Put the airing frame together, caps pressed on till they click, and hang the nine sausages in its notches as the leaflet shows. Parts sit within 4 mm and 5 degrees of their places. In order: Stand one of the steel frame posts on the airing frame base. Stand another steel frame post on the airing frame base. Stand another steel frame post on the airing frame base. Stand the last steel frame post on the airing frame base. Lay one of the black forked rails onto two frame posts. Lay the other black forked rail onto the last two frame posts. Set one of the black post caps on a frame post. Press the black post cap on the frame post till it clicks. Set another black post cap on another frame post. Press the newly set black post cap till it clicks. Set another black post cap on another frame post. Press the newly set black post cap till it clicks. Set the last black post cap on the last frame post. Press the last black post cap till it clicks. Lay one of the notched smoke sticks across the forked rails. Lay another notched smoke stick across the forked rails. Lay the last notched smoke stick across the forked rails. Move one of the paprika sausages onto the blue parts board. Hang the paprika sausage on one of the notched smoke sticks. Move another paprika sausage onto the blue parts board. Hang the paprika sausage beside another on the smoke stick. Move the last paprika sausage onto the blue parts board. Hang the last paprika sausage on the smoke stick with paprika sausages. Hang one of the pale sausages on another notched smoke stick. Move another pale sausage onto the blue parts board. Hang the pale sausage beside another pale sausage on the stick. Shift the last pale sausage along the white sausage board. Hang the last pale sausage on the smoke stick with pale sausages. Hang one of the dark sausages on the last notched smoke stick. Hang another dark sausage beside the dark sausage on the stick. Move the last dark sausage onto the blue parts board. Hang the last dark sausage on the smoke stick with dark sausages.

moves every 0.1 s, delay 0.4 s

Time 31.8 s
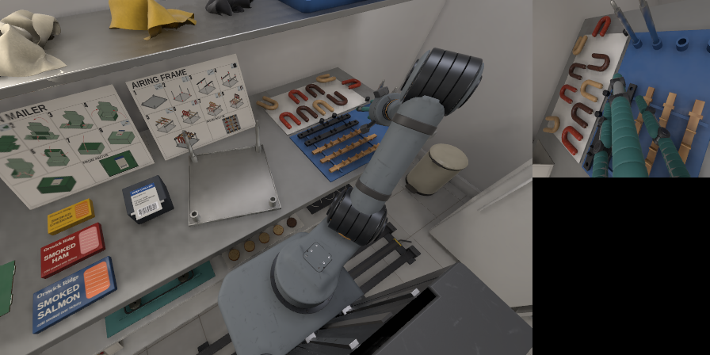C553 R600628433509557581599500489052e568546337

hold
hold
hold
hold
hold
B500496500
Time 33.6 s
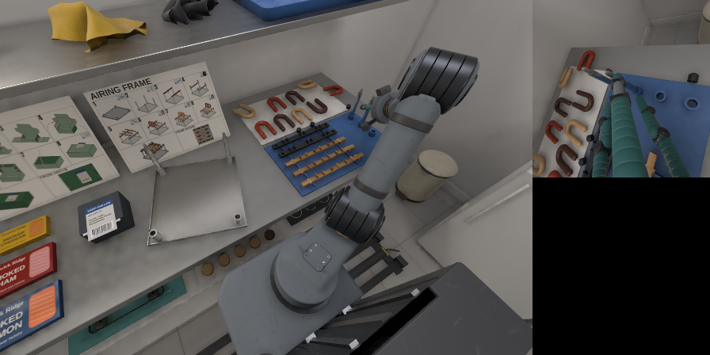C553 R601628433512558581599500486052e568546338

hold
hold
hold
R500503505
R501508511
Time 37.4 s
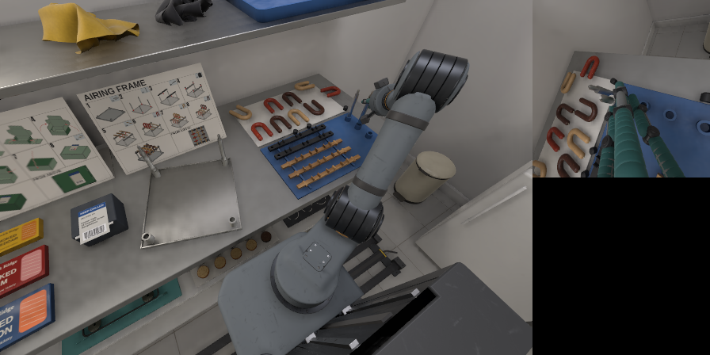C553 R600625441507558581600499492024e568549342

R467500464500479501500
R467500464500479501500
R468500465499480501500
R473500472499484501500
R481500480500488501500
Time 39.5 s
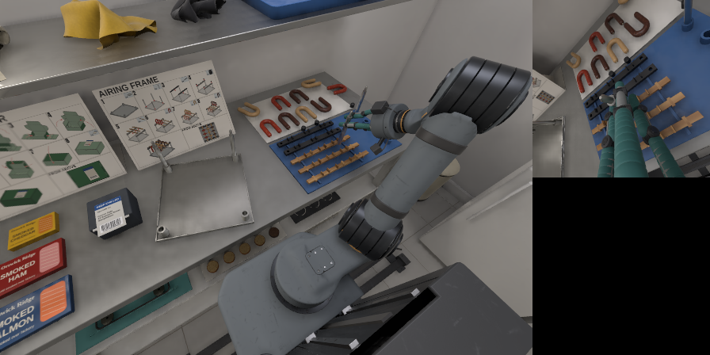C553 R570624407456557569585500553024e571543321

B500559500
B500563500
B500566500
B500568501
B500569501
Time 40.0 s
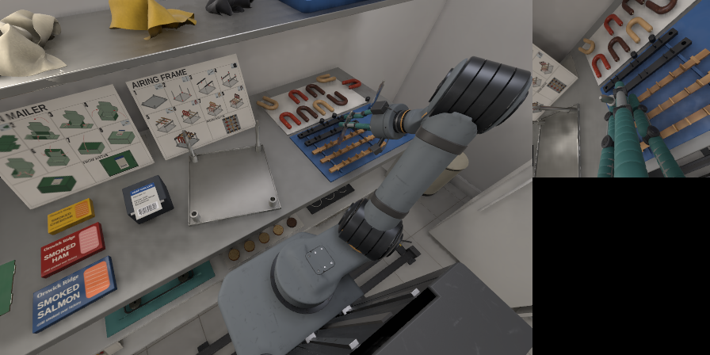C553 R570624407456557569585500553024e573543322

B500571500
B500571500
B500572500
B500571500
B500571500
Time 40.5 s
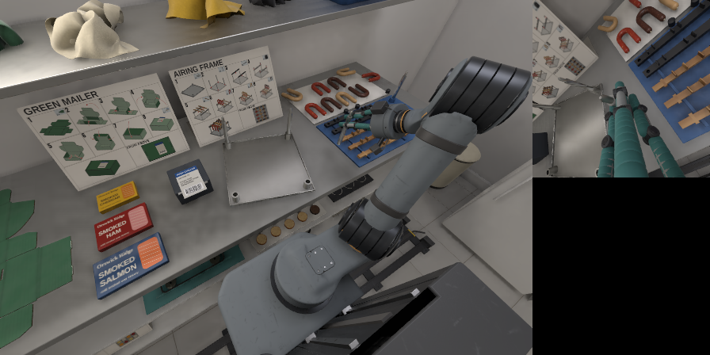C553 R570624407457557569585500553024e569543320

R500500500 B500569500
B500568500
B500565500
B500562500
B500558500
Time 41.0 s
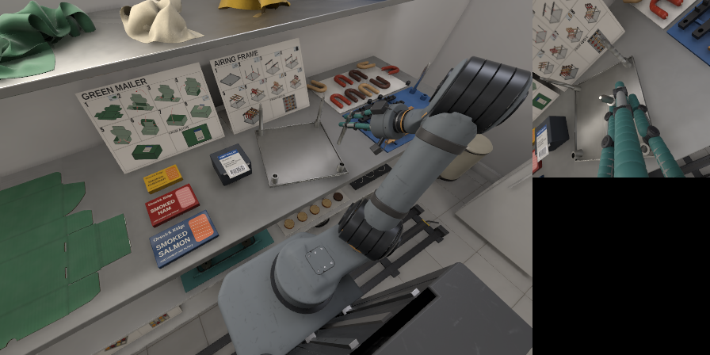C553 R570624407457557569585500553024e570543320

B500555500
B500551500
B500546500
B500541500
B500536500
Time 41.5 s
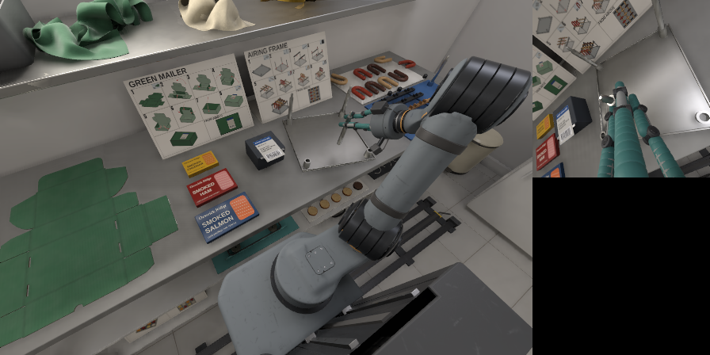C553 R570624408457557569585500553024e570543321

B500531500
B500525500
B500519500
B500513500
B500507500
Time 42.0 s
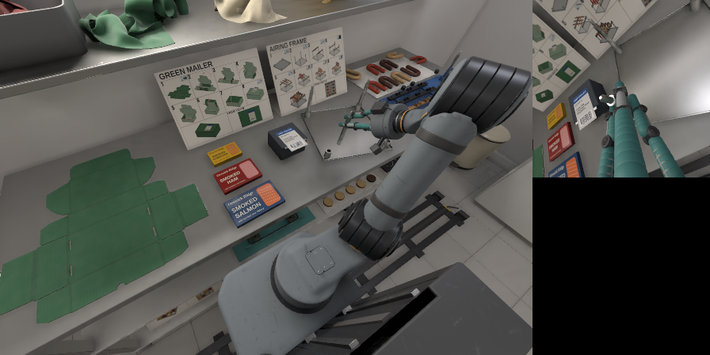C553 R570624408457557569585500553024e573543322

hold
hold
R500503500499500500500
R499506500499500499500
R499510500499500499500
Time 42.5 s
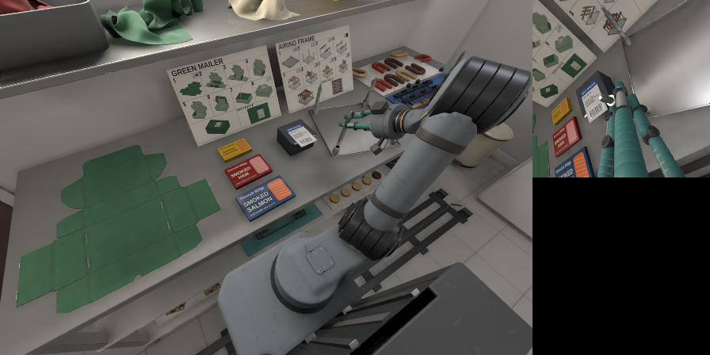C553 R570624408457557569585500553024e573543322

R500513499498500499500
R500517499
R500520499
R501517500
R501511500
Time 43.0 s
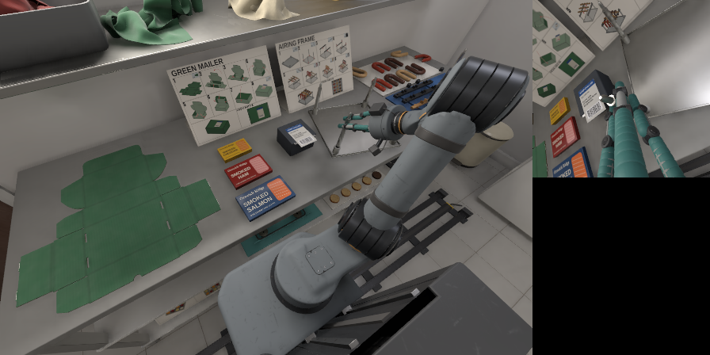C553 R570627408457559568585500553024e574544324

R500505499
R500502499
hold
hold
R501502500499500499528
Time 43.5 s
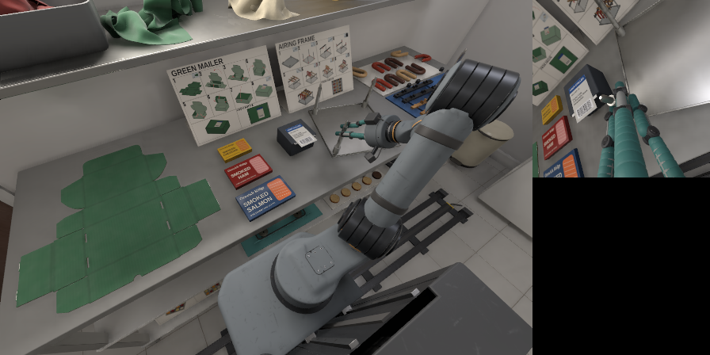C553 R570635408457559568585501553024e577546328

hold
R500501500500500500500
R499500500
hold
hold
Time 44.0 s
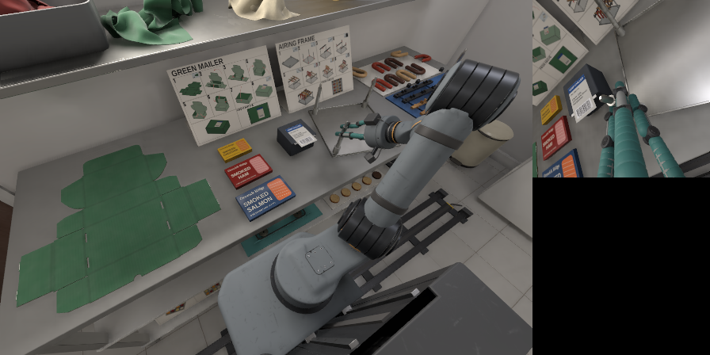C553 R570635407457560568585500553027e577546328

R502497497
R506492491
R509485483
R511478475500499500500
R508476475500497500500
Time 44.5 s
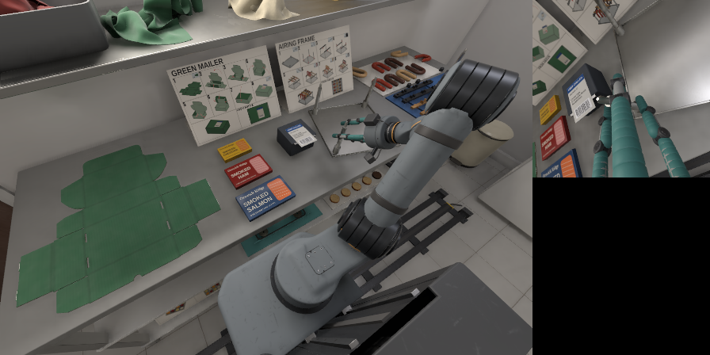C553 R570636407457560568585500553052e577546327

R503480480500496501500
R500488488500497501500
R499495495
hold
hold
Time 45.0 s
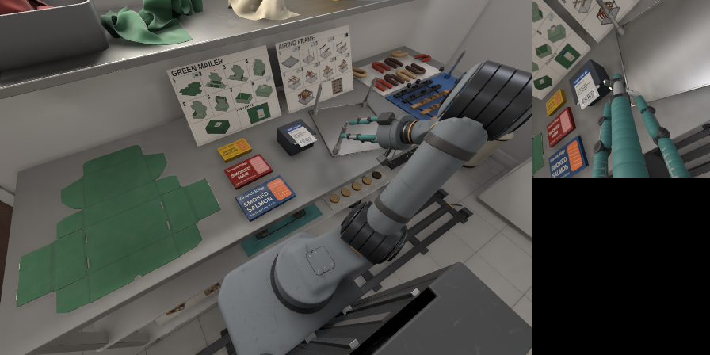C553 R574625397456560567584500555052e575542316

hold
hold
B500496500
B500491500
B500486500
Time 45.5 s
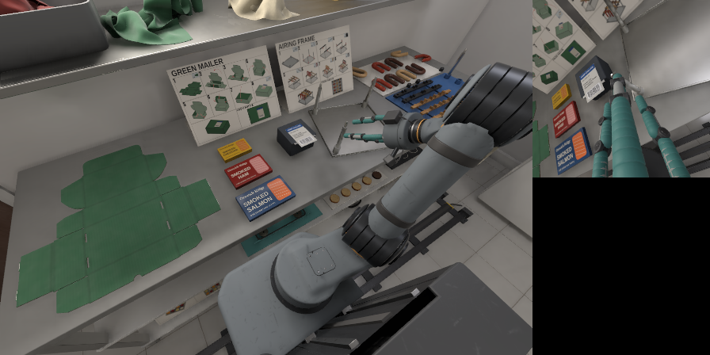C553 R574623394455560566583500556052e575541314

B500482500
B500478500
B500474500
B500469500
B500465500
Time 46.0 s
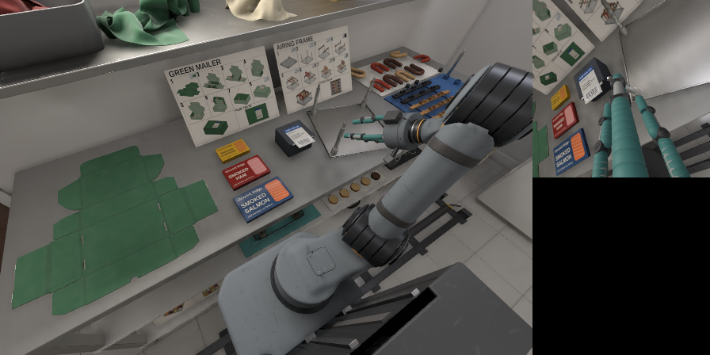C553 R574623394455559566583500556052e576541315

B500461500
B500458501
B500454501
B500450500
B500447500
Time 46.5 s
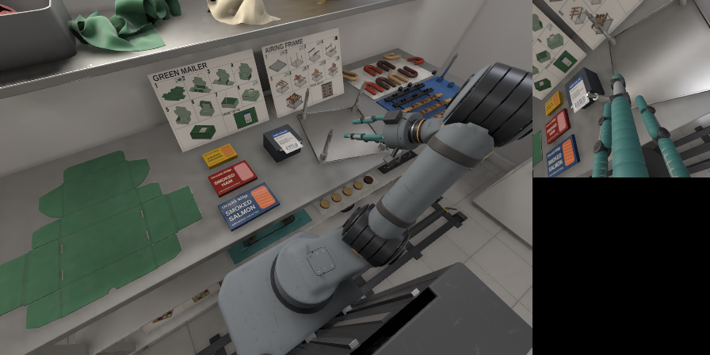C553 R574623394455559566583500556052e575541314

B500444500
B500441500
B500438500
B500436500
B500435500
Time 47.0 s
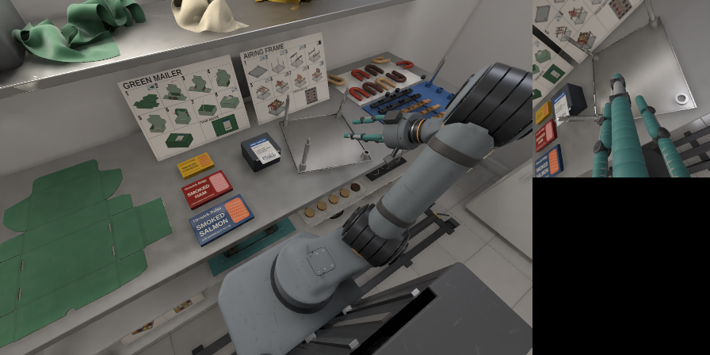C553 R574623394455559566583500556052e575541314

R500500500 B500432501
B500430501
B499429500
B499428500
B500427500
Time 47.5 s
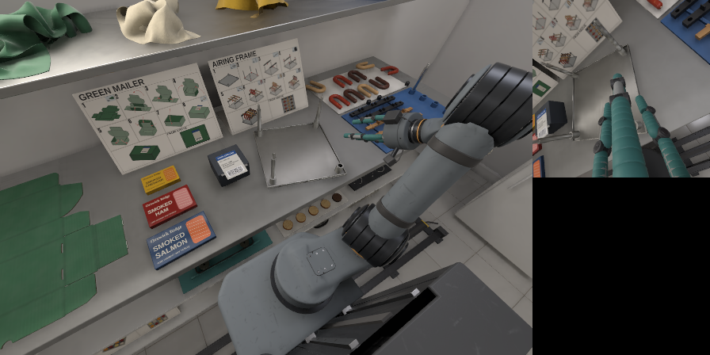C553 R574623394455559566583500556052e575541314

B500427500
B500427501
B500427501
B500427500
B499427500
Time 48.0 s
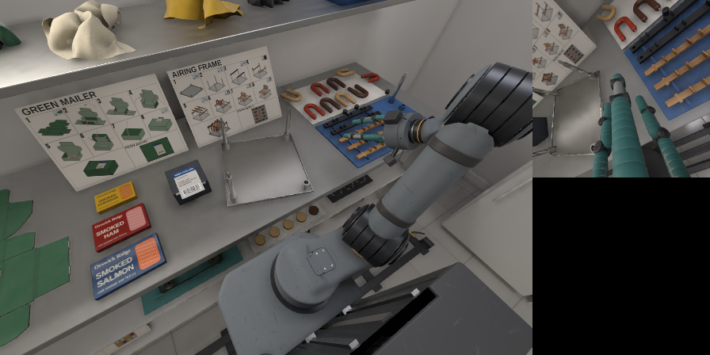C553 R574623394455560566583500556052e578541316

B499428500
B500430500
B500431500
B500432501
B500434501
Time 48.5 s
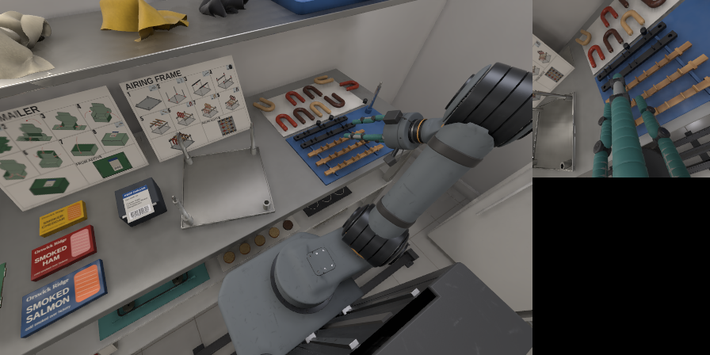C553 R574623394455560566583500556052e578541316

B499437500
B499440500
B500442500
B500445500
B500448500
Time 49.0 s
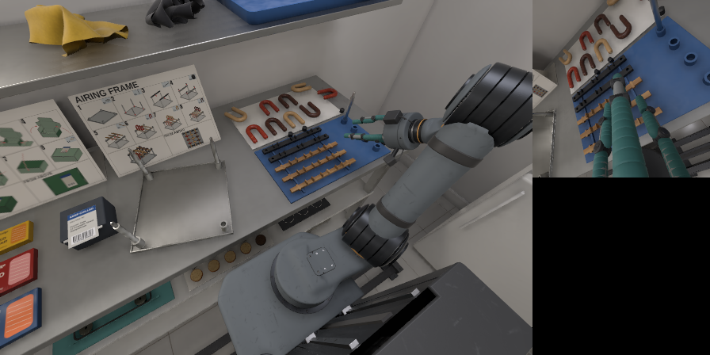C553 R574624394455560566583500556052e577541316

B500451501
B499455501
B499459500
B500462500
B500466500
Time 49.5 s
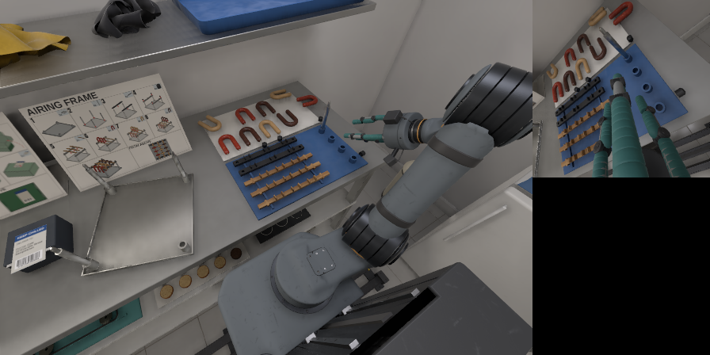C553 R574623394455559566583500556052e577541316

B500471500
B500475500
B500479500
B500483500
B500488500
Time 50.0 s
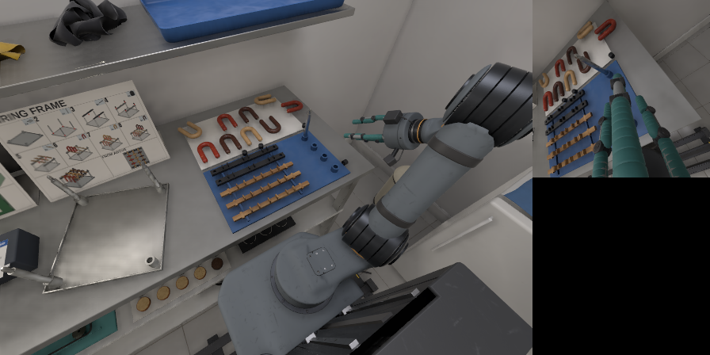C553 R574624394455559566583500556052e576541315

B500492500
hold
hold
hold
hold
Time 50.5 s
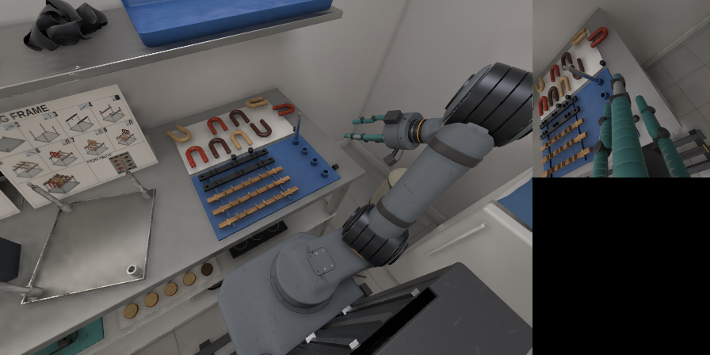C553 R574623394455559566583500556052e575541314

hold
hold
R492501506500498500500
R473502518501493500500
R448505533501488501500
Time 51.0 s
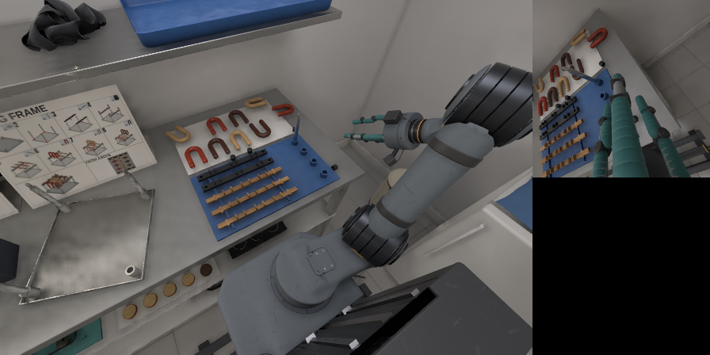C553 R574623394455559566583500556052e575541314

R428508540501484501500
R424508536501484500500
R437506524501487500500
R464503511501493500500
R488500503
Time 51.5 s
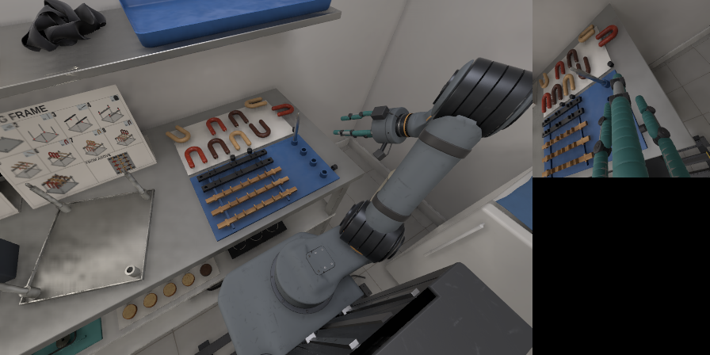C553 R557625405445558560574501567052e570544328

hold
hold
hold
R496505504
R491510507
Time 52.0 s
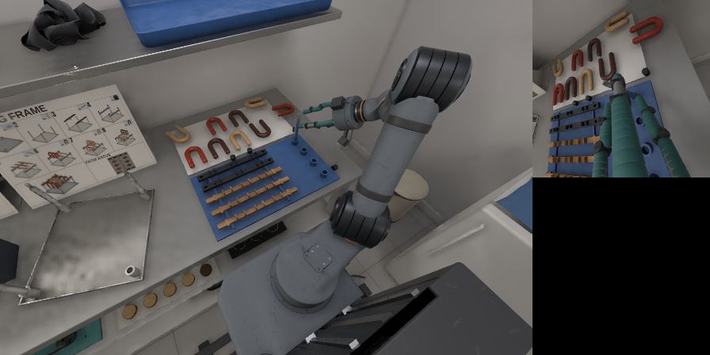C553 R535627414436558551562500578052e564545336

R486514511
R484516512500500500500
R485514511
R490510508
R495505504
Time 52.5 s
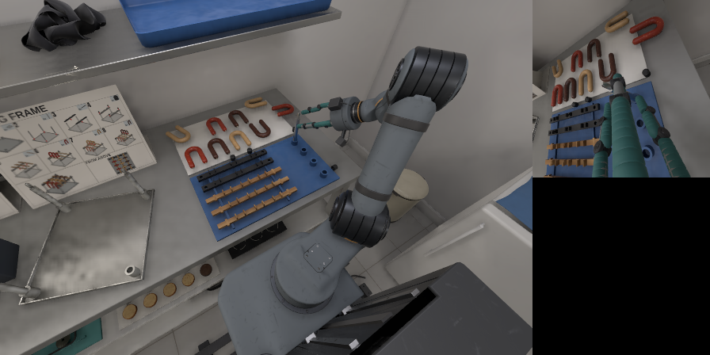C553 R532630416436557551563500578052e563547341

hold
hold
hold
R500500500
R500500500500500500463
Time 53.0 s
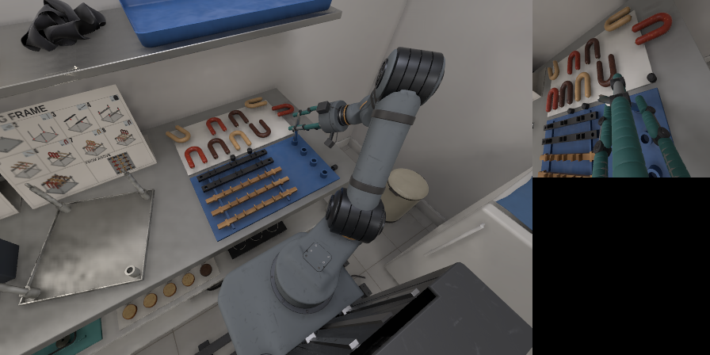C553 R527636420436557551562500578052e561549346

hold
hold
hold
hold
hold
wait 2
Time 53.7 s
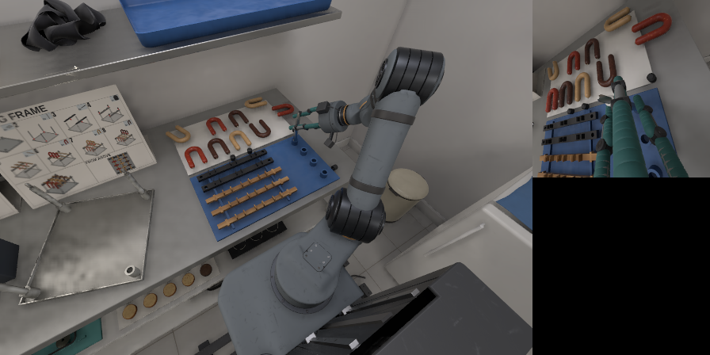C553 R527636420436557551562500578035e561549346

R500497500
R500492500
R500486500
R499480500
R499479500
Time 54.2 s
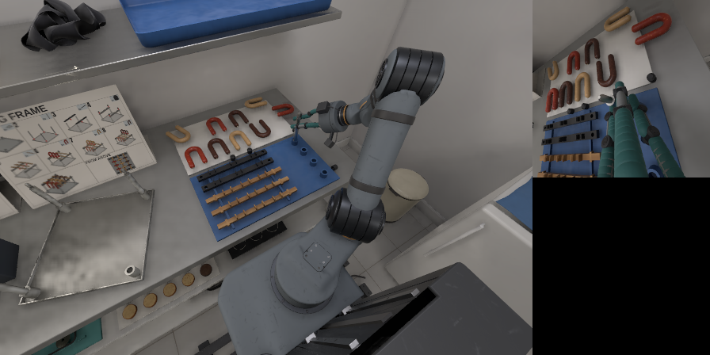C553 R527636420436557551562500578024e561549346

R500484500
R500490500
hold
hold
hold
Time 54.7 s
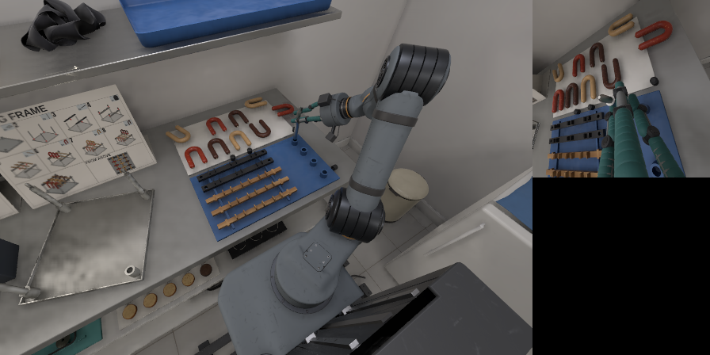C553 R527627420436558551563500578024e559545341

R497500500500499500500
R484500499500496500500
R461499497500491500500
R433499493500485500500
R408499485500479500500
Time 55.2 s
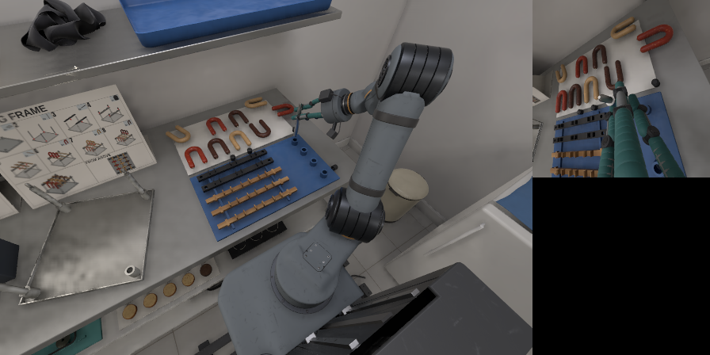C553 R526625420436557551562500578024e558545340

R389500471500473500500
R376499453500469500500
R371499432500465500500
R374498410500463501500
R383498391500461501500
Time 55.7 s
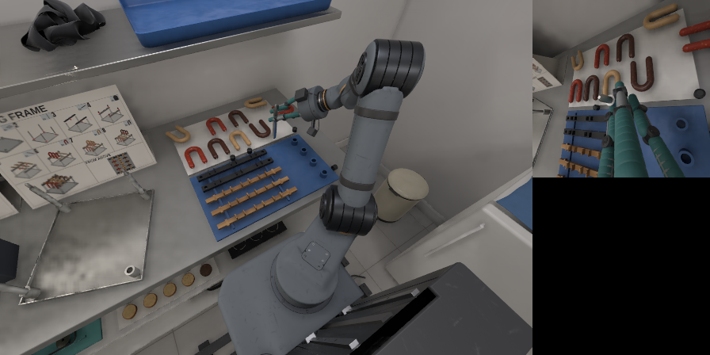C553 R492625415424558531538500592024e541545347

R399499376500461501500
R421499369500462501500
R443498367499464501500
R464498376499467500500
R482498391500472500500
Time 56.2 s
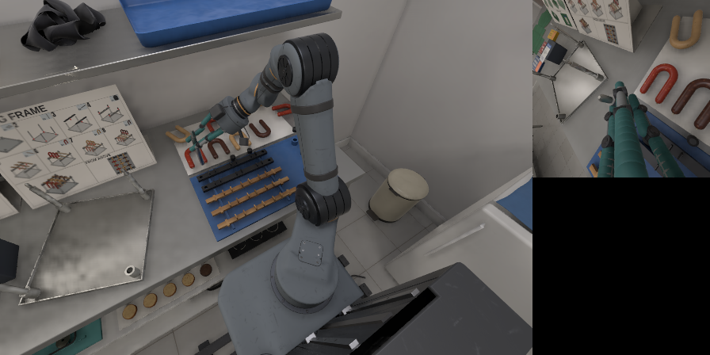C553 R424624368422558475470500595024e503545347

R494498411500477501500
R501499435499483501500
R502499460499489500500
R501499483499495500500
hold
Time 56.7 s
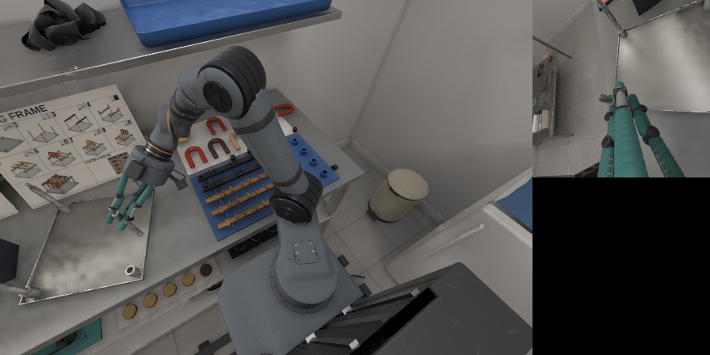C553 R401624306449558437423500563024e481545334

hold
hold
R500500501
hold
hold
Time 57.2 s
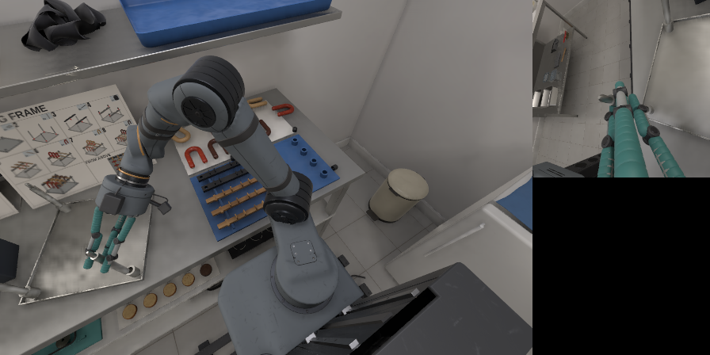C553 R400624286461557428412500548024e475545327

R500502501
R499504502501500499500
R499506502502500499500
R499508502
R500512502501500500500
R500515502
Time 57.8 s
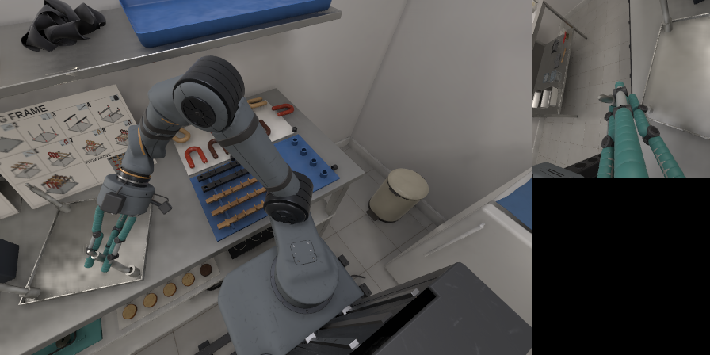C553 R400625287461558428412500548024e474546328

R500516501501500499500
R500517500
R501514500
R501509501
hold
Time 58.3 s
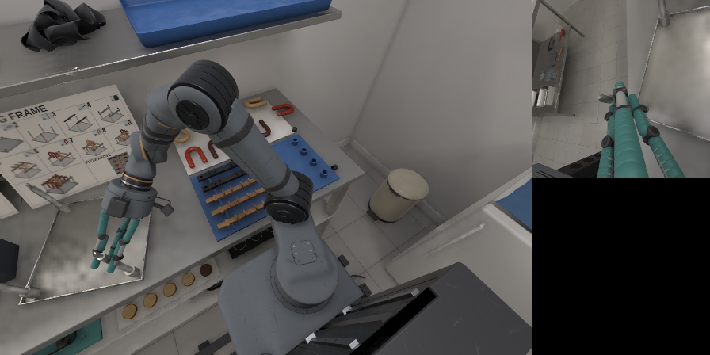C553 R400631287461559429412500548024e472547328

hold
R501501501500500499528
hold
R500501500
R500500499501500500500
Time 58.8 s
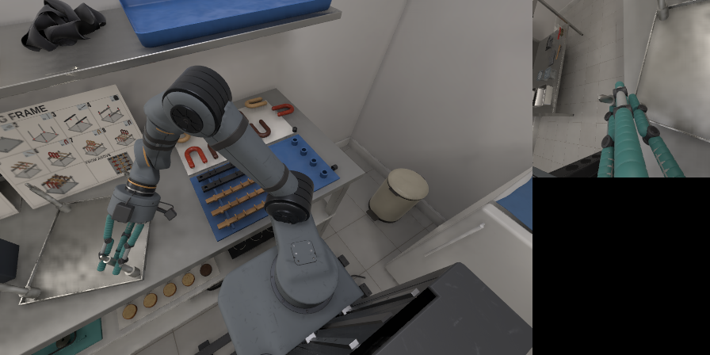C553 R400636287461559429412500548024e468550329

hold
hold
R501498502
R505492510
R509487517
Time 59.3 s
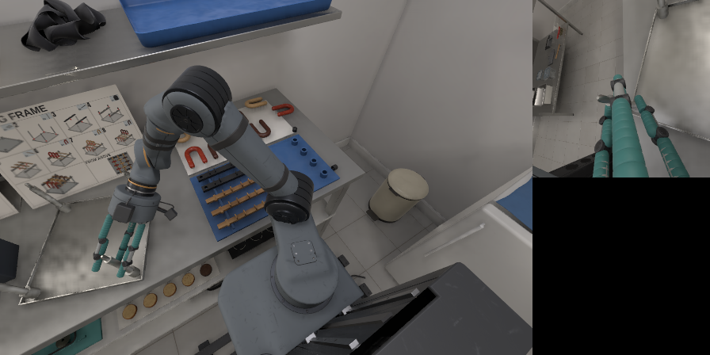C553 R400636287462560430412500548052e469550329

R511484520
R510485518
R505492510
R501498503
hold
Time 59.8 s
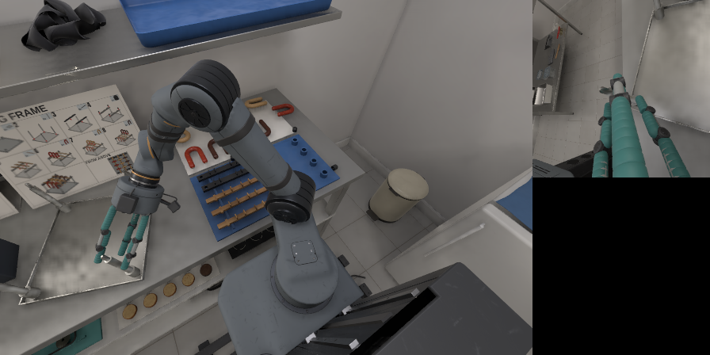C553 R404631293461560430412500548052e474547331

hold
hold
R501501505499501499500
R503502514497505496500
R506504527494511492500e509506514
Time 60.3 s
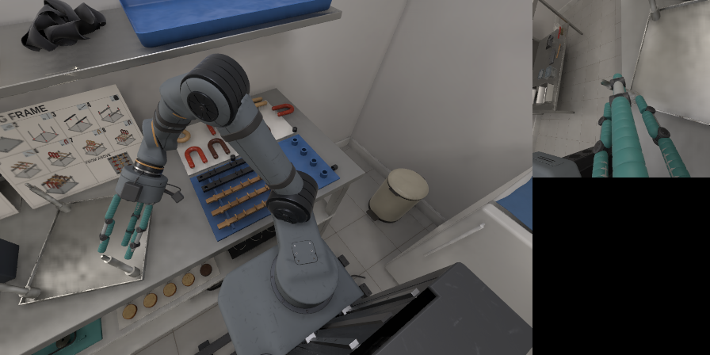C553 R405629296462560430412500548052e476547332

R511505539492516488500e515507519
R517506549489521486500e520509524
R523508558486525483500e525511529
R531510564483528481500e531514532
R538510566481530481500e537515532
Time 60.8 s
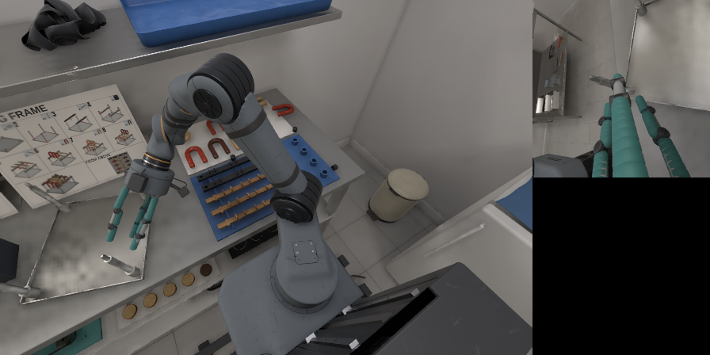C553 R408630307458559431421514560052e479549338

R546511565479531481500e543515530
R552511562477532481500e547516528
R556510557476531482500e550517524
R557510549476529484500e550516519
R555509540477526487500e548513513
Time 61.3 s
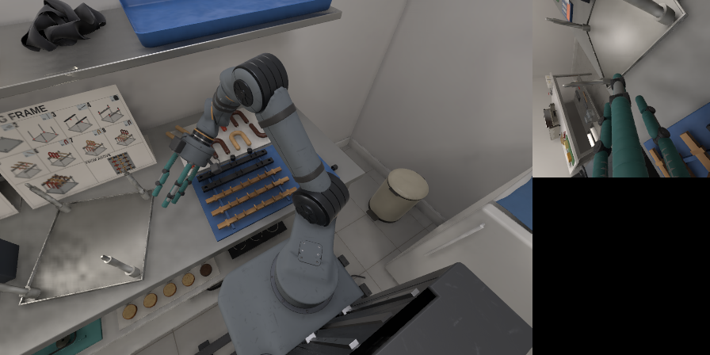C553 R427636342442554439474559577052e498556354

R551508532480523489500e545513507
R544507525483519491500e539511503
R535505516487514494500e530509501
R523504510491510496500
R511502505495505498500
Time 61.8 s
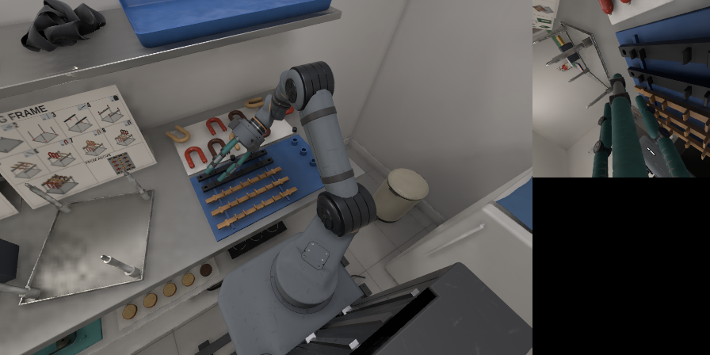C553 R455640366428548450525585545052e520563363

hold
hold
R500500500
hold
R500502500500500500490
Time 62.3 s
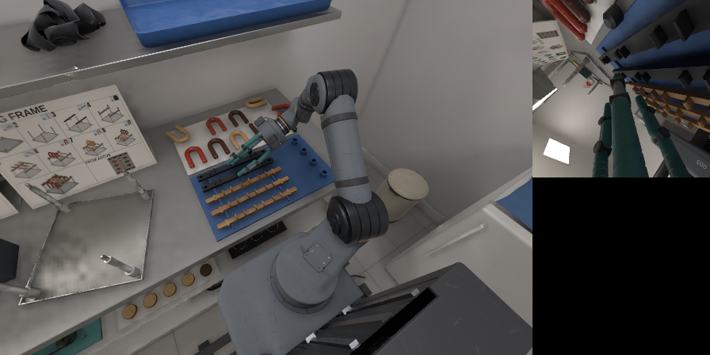C553 R469642373422545456540589522052e535567364

R500507500
R500513500
R500520501
R500523501
R500518500
R500511500
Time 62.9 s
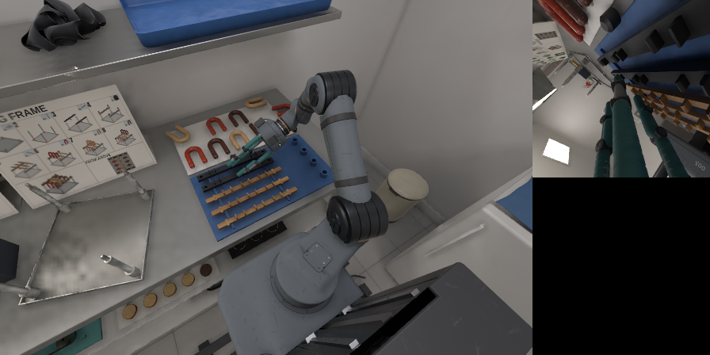C553 R469645373422545456540589522042e535569366

R501505500
R500502500
hold
hold
R500499500500500500473
